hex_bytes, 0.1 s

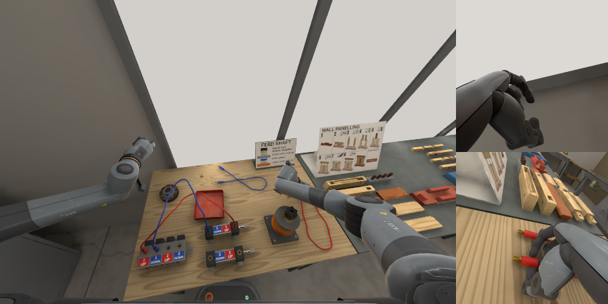R 396 773 447, 6 98 19, 95 1 -32, 9, tips 17 28 107, 25 64 109, 6 44 75, -13 40 67. L -380 451 466, -69 39 61, -59 19 -78, 14, tips 18 -25 108, 26 -68 109, 6 -44 75, -13 -40 67. Base. Camera 771, 0 71 70, 100 0 0

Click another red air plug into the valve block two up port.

800800800800800800F148008008007FD7E3800800800800800800800800800800800800800D9F800800800800800800800800800800800800800800800
